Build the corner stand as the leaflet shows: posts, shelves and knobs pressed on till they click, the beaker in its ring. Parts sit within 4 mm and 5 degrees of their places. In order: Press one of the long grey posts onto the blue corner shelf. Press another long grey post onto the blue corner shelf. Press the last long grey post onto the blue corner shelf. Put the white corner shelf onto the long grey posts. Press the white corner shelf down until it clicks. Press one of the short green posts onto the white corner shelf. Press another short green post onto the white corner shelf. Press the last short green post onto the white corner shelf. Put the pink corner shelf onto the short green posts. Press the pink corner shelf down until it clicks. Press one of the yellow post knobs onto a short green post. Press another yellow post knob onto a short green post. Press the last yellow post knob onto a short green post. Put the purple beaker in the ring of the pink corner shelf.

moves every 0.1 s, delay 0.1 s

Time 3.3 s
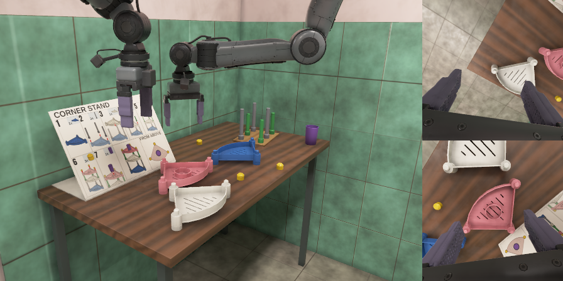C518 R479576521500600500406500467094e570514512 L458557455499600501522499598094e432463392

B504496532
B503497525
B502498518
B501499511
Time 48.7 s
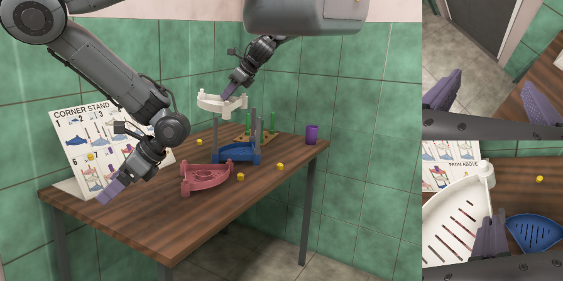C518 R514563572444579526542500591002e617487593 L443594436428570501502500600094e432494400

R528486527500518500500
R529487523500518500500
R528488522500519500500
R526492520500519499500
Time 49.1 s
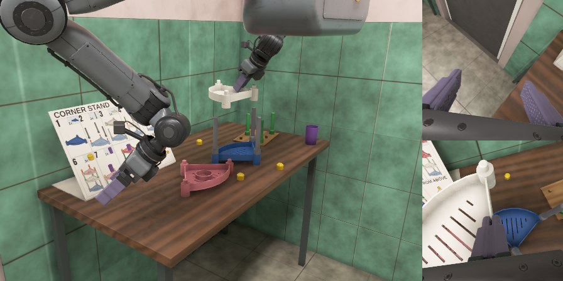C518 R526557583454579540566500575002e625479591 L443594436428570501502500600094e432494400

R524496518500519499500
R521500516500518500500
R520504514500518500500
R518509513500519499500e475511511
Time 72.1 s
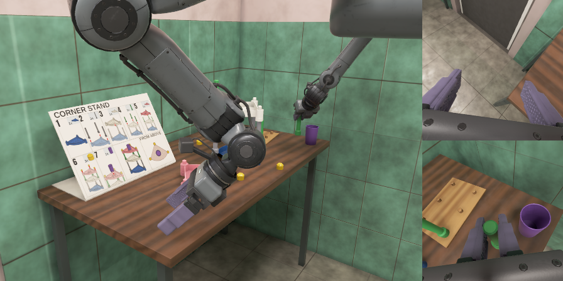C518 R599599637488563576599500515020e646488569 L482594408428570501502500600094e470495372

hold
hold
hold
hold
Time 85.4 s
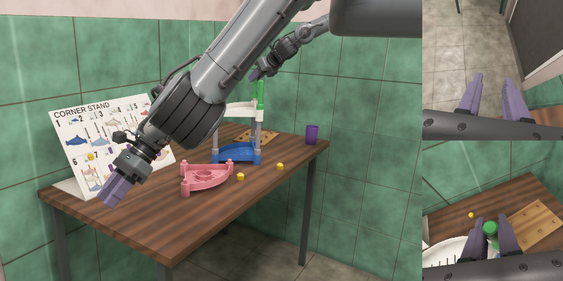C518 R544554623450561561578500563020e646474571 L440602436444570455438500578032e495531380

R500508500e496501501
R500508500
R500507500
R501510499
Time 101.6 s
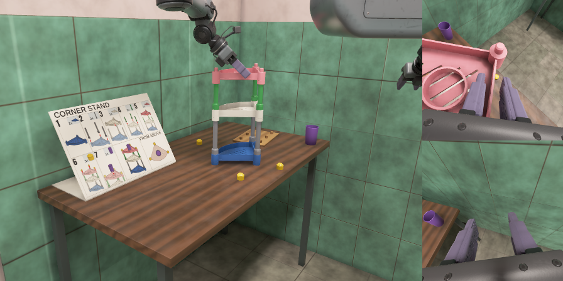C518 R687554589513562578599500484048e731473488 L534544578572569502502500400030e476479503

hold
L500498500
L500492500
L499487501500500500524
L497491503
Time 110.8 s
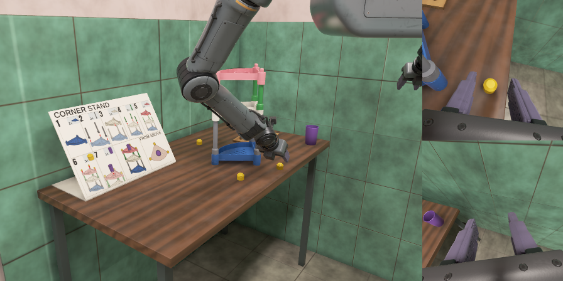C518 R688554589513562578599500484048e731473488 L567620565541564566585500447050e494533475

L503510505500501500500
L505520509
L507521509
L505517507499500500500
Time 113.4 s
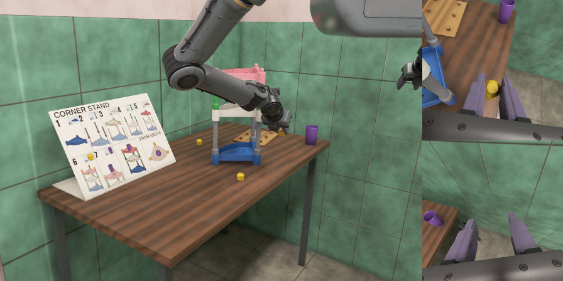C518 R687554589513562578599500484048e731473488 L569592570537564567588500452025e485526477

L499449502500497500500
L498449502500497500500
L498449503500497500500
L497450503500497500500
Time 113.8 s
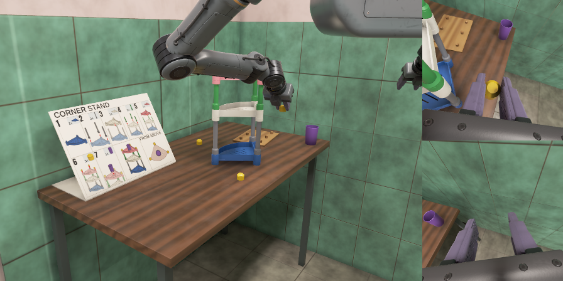C518 R687554589513562578599500484048e731473488 L568569570533564569590500457025e479520479

L496450503500497500500
L493450504499496500500
L491451506499496500500
L487453509
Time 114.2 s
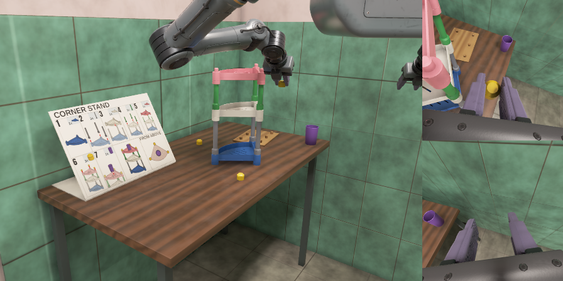C518 R687554589513562578599500484048e731473488 L565546572530564571592500462025e477514483

L481457511
L471468515
L465481517
L472497514
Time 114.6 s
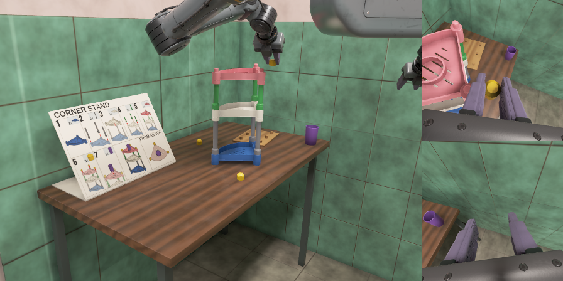C518 R687554589513561578599500484048e731473488 L555530577529564571593500463025e474506488

L483509509500501500500
L492509504
L498504501
hold
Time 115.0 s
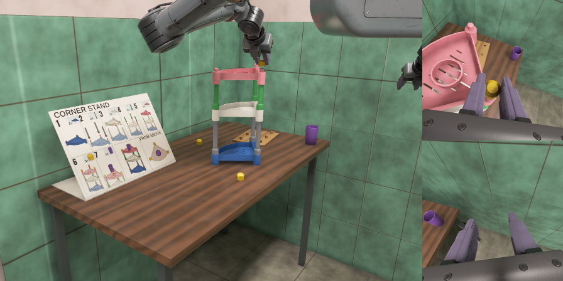C518 R687554589513562578599500484048e731473488 L548532580529564571592500462025e470504484

L500500500
hold
L500503500
L500506500
L500508500501500499500
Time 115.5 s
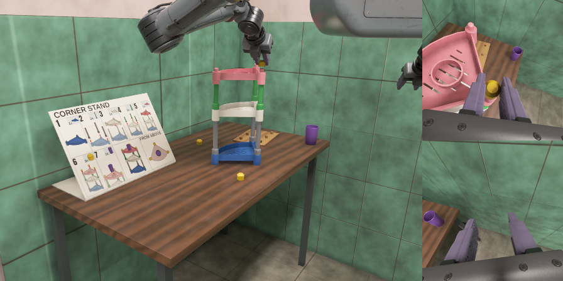C518 R687554589513562578599500484048e731473488 L548532580529564571592500462025e470504484

L500508500
L500509500500500500500
L500508500
L500507500
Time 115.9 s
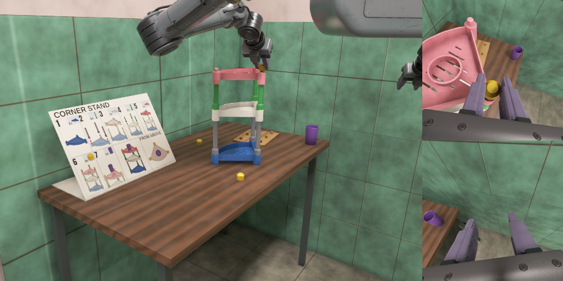C518 R687554589513562578599500484048e731473488 L548536580530564571592500462025e470506482

L500507500
L500509499
L500511499
L500507499
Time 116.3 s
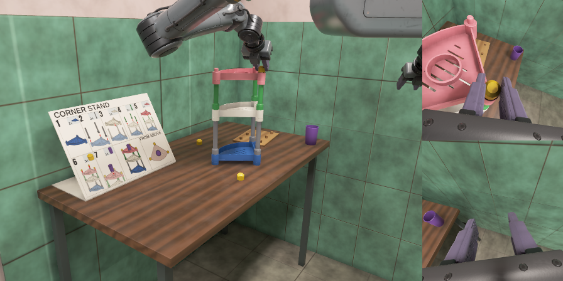C518 R687554589513561578599500484048e731473488 L548537580530563572592499462025e470507481

L500501500
L500500500
hold
hold
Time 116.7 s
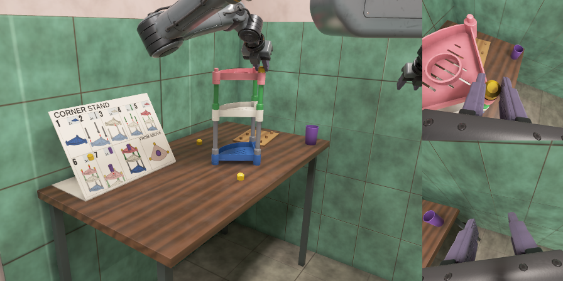C518 R687554589513562578599500484048e731473488 L548537580530564571592500462025e470507482

L500500500500500500525
hold
hold
hold
hold
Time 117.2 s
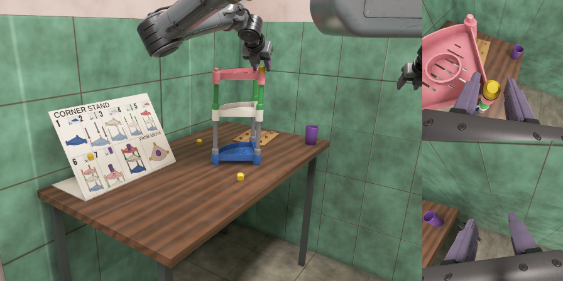C518 R687554589513561578599500484048e731473488 L548538580530564571592500462046e470507482

hold
L499493496
L497482491500499500500
L492487480
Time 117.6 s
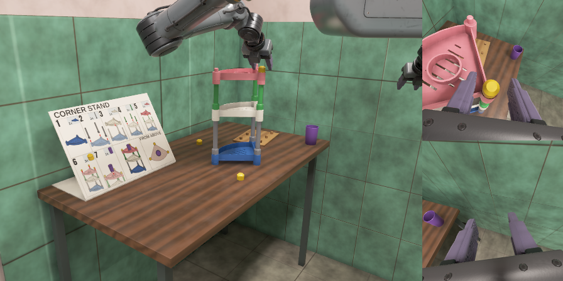C518 R688554589513562578599500484048e731473488 L548535579529564571593500462050e470506482

L488508467499499500500
L485528460
L486536461500499500500
L487540466500499500500
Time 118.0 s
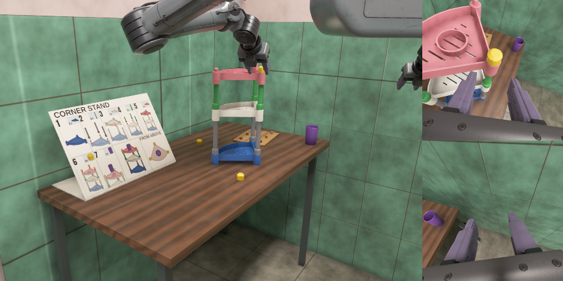C518 R687554589513562578599500484048e731473488 L543541564528564571593499464050e463504472

L489545471500499500500
L489548475
L489550478
L489551482500499500500
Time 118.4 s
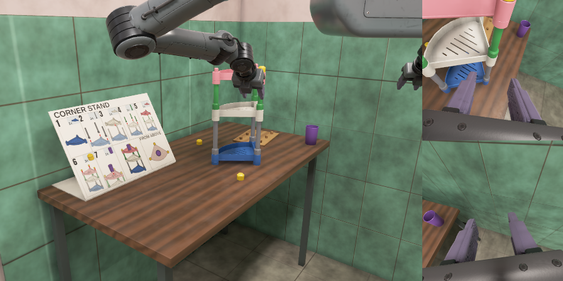C518 R688554589513562578599500484048e731473488 L538561552527565571594499465050e458505455

L490552485500497500500
L491552487500496501500
L492552488499496501500
L491553489499496500500
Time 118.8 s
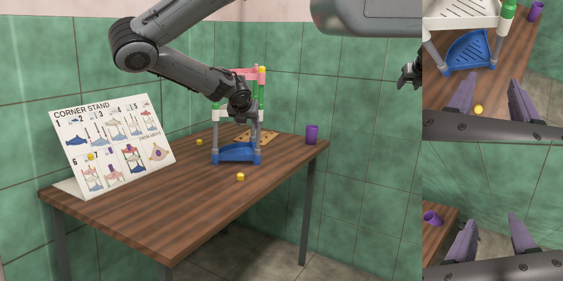C518 R688554589513562578599500484048e731473488 L534584545524565572595500469050e460511448

L491554491500497500500
L492553491500497500500
L493551492500497500500
L494543494500498500500
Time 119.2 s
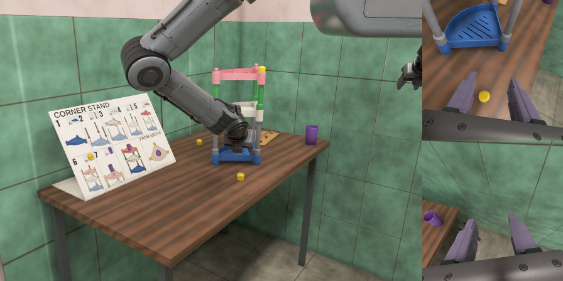C518 R687554589513562578599500484048e731473488 L530608541520566573596500473050e467521445

L496532496500498500500
L497519498
hold
L499501500
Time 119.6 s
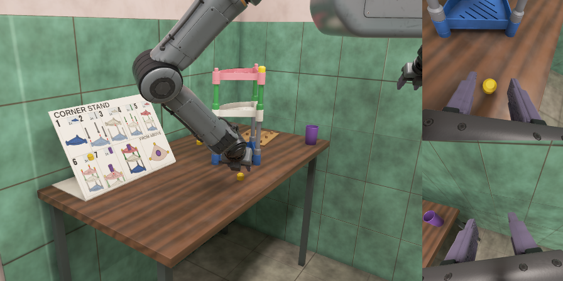C518 R688554589513562578599500484048e731473488 L529620539519565573597500475050e473528445

L499500500
hold
L501505502
L502515507499500501500
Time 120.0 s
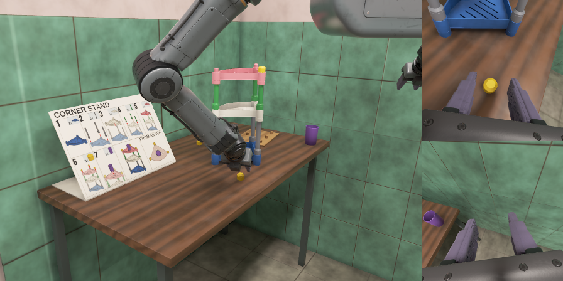C518 R687554589513562578599500484048e731473488 L528620539519566573597500475050e473528445

L503520509
L502519509
L501513505
L501506502
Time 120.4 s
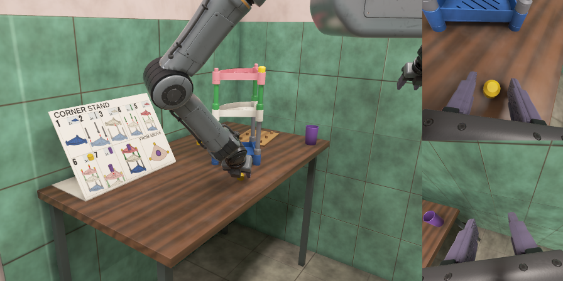C518 R688554589513561578599500484048e731473488 L529628543518566573597500475050e478532448

hold
L500500500
L500500500500500500460
L500500500500500500460
L500499500500500500460
L500499500500500500460
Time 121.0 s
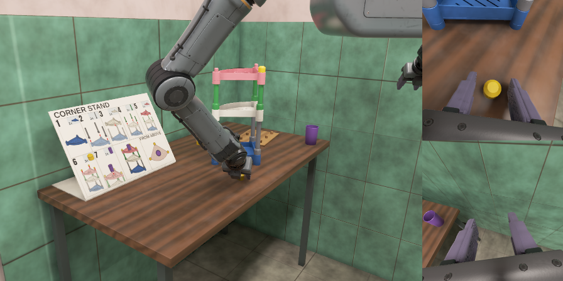C518 R687554589513562578599500484048e731473488 L529629543518566573597500475044e480533449

L500500500500500500470
hold
hold
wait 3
L499485500
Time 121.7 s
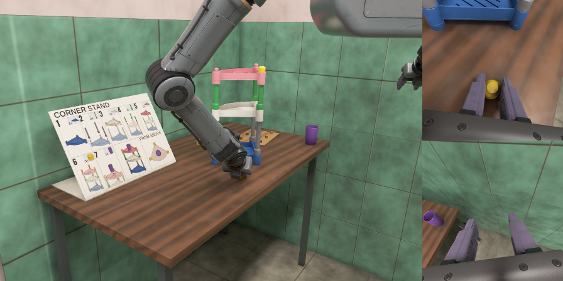C518 R687554589513562578599500484048e731473488 L529629543518566573597500475025e480533449

L498469502500499500500
L494457506
L494451508500499500500
L493449510500497500500
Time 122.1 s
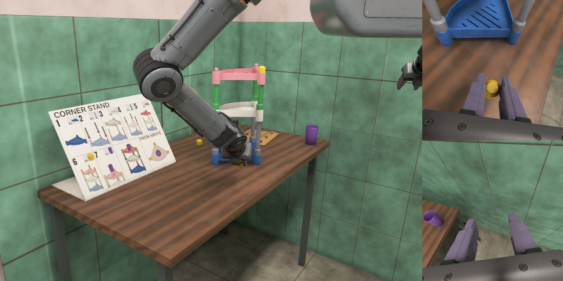C518 R687554589513562578599500484048e731473488 L528614545517566573597501477025e473527448

L493450510500497500500
L493450511500497500500
L492449511500497500500
L492449511500497499500
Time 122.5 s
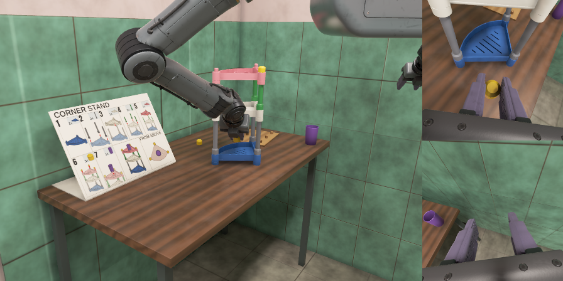C518 R687554589513562578599500484048e731473488 L525592549514567573598501481025e464517447

L491450511500497499500
L491450512500498500500
L492450513500498500500
L491451513500497500500
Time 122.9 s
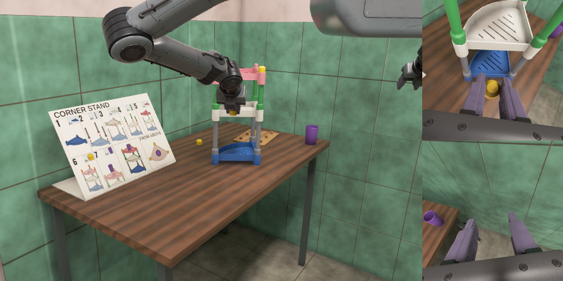C518 R687554589513562578599500484048e731473488 L521569554511566574599500485025e457506449

L490451514500497500500
L490451516500497500500
L489452518499497500500
L488454521
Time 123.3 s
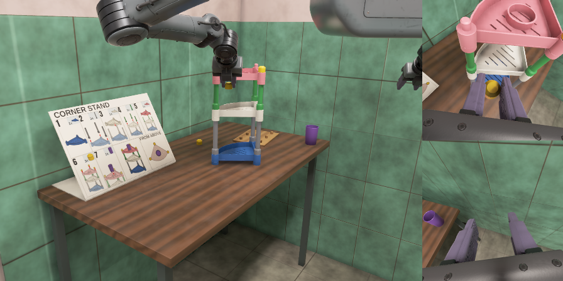C518 R687554589513561578599500484048e731473488 L516547560508566575599500490025e454498453

L486458525
L484467532
L482477536
L486495528
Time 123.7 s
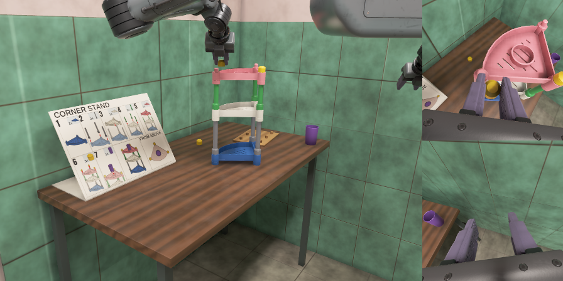C518 R687554589513561578599500484048e731473488 L509530573507567574600500491025e455495462

L492509517501499501500
L497510507
L499504502
L499500501500500500500
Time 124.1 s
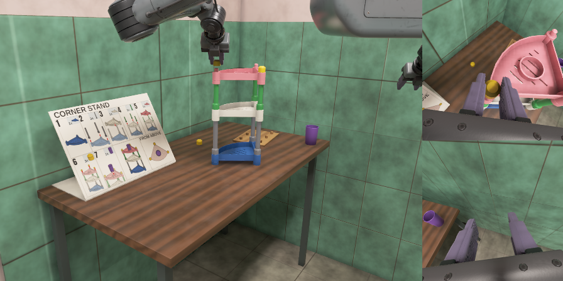C518 R688554589513562578599500484048e731473488 L506532579506566575600501491025e457497467

hold
L500500500
L500501499
L500503499
L500506500
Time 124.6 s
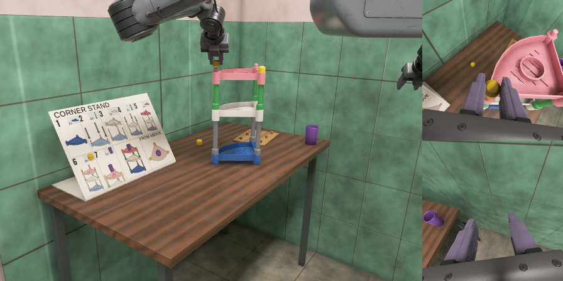C518 R687554589513562578599500484048e731473488 L506532579506566575600500491025e457497466

L500508500
L500508500
L500508500
L500509500
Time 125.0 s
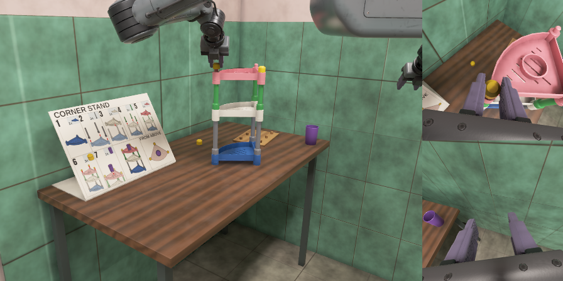C518 R687554589513562578599500484048e731473488 L506535579506566575600500491025e457498466

L500507500
L500507500
L500509499499500500500
L501511498
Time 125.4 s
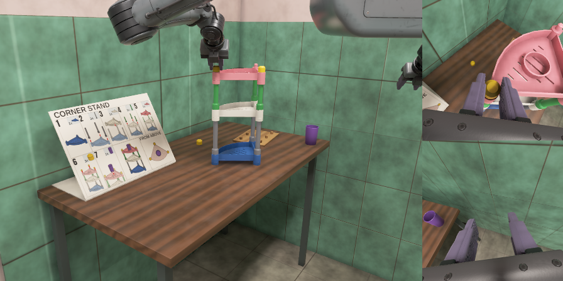C518 R687554589513561578599500484048e731473488 L505537579506566575600500491025e457499465

L501507498
L501502498
L501501499
hold
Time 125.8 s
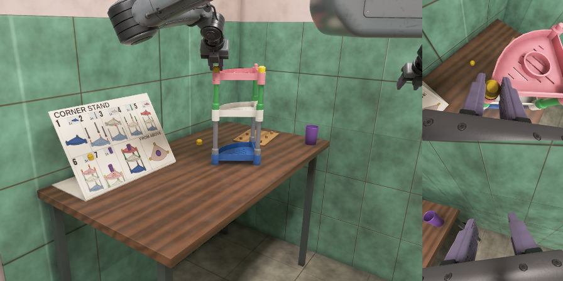C518 R688554589513562578599500484048e731473488 L506537579506566575600500491025e457499465

hold
L500500499
L500500499499501500525
hold
hold
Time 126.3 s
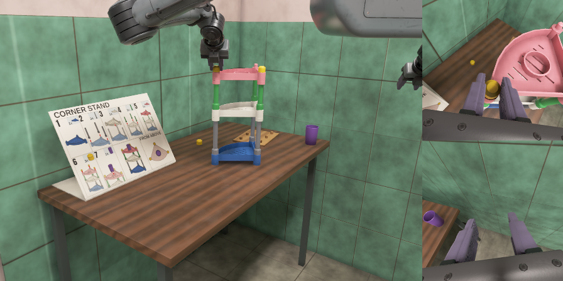C518 R687554589513561578599500484048e731473488 L506537579507566575600500491025e457499465

L500500500
hold
hold
L500499499
L499490495
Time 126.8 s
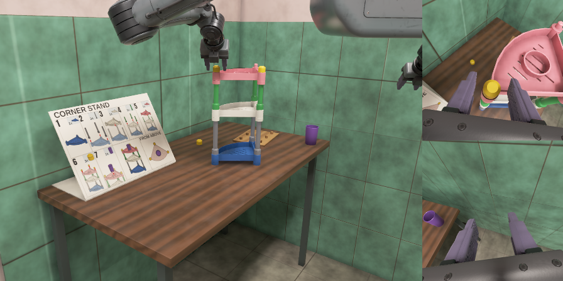C518 R687554589513562578599500484048e731473488 L506538579507567574600500491050e457498465

L498483488
L495491475
L493507464501500500500
L491523464
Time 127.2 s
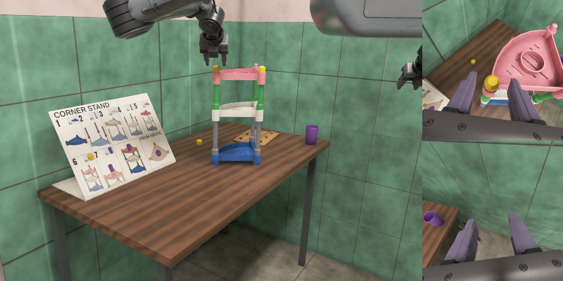C518 R687554589513561578599500484048e731473488 L505533573507567574600500491050e454494461

L491534472
L491538479
L492538483
L494532489
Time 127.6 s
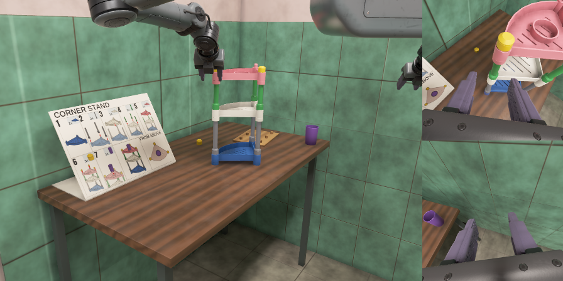C518 R687554589513562578599500484048e731473488 L501546560507566575600500491050e450488447

L497524494
L499513498
L500504499
hold
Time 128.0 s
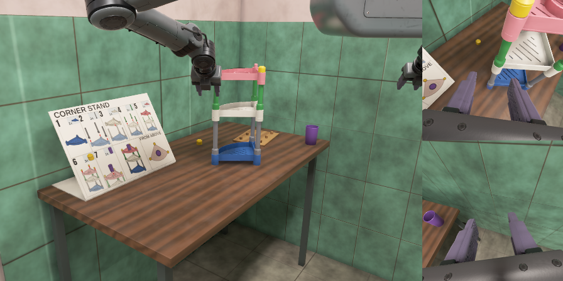C518 R688554589513562578599500484048e731473488 L500557556507566575600500491050e450490445

hold
B500501499
B504505498
B510513495
B518523492
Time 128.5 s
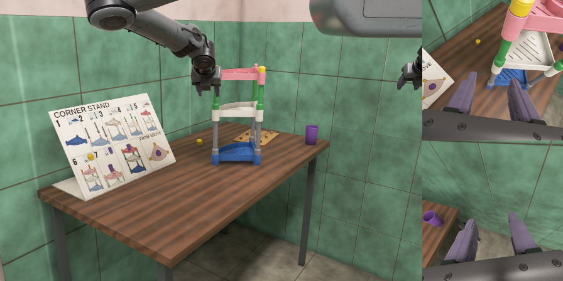C518 R687554589513562578599500484048e730473488 L499557557507566575600500490050e449490445

B525532489
B530539486
B535544484
B538547482
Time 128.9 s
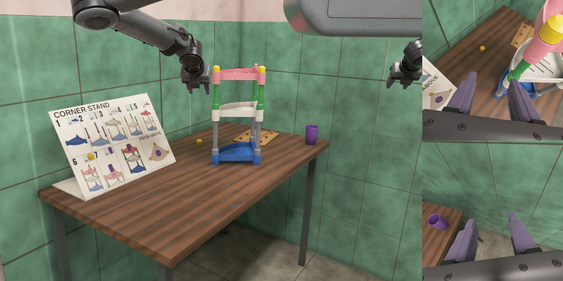C518 R678554595515562577598500481048e718473493 L489557569509566575599500487050e436490459

B539549482
B539550482
B538548483
B535544484
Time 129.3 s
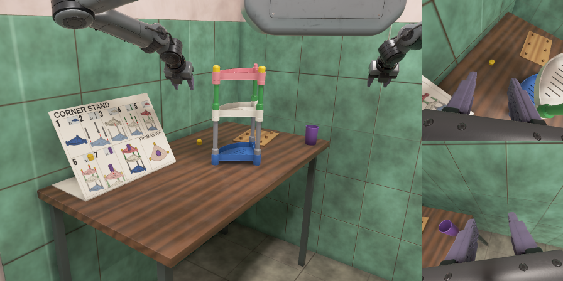C518 R664554605520562576597500475048e697473501 L473557590513566574598500482050e414490483

B530539486
B525532488
B519524491
B512515494
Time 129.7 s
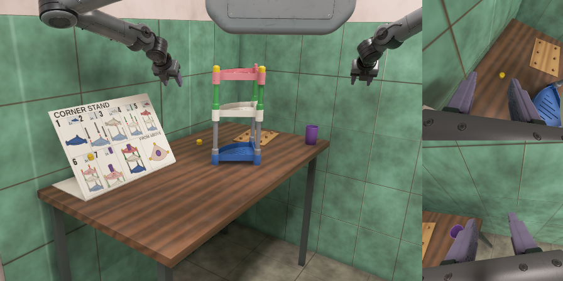C518 R652554614523562575596500471048e681473508 L461557607517566573597501477050e397490503

hold
hold
hold
hold
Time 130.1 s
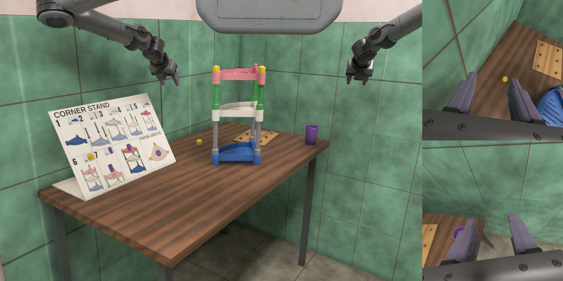C518 R650554616524562575595500470048e678473510 L459557611518566573597500476050e394490508

hold
hold
hold
L506513505
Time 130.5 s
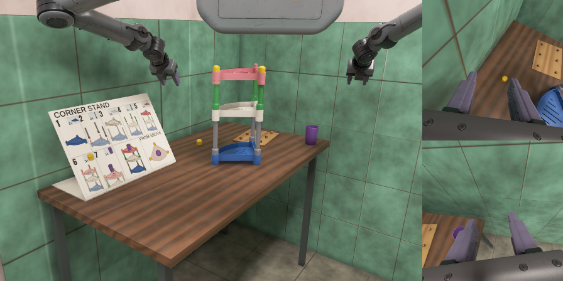C518 R650554616524562575595500470048e678473510 L459557611517566573597500476050e394490508

L512527510
L518538514501500499500
L519544516
L520547517501500500500
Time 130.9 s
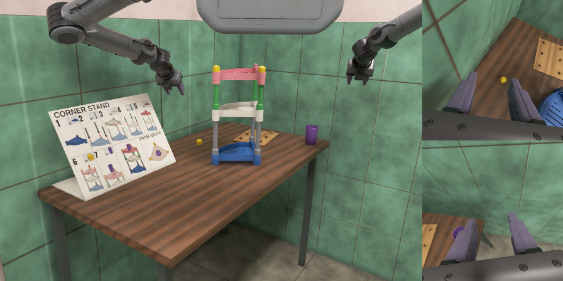C518 R650554616524561575595500470048e678473510 L465570616518565573597500476050e399501511

L521546517502500500500
L521547517
L520547517501499500500
L520546517501499500500
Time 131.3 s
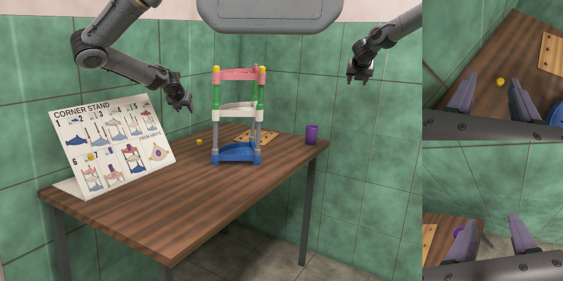C518 R650554616524562575595500470048e678473510 L474591624518564574597500476050e412518516

L520546517
L520546517501500500500
L519543516502500499500
L515534512
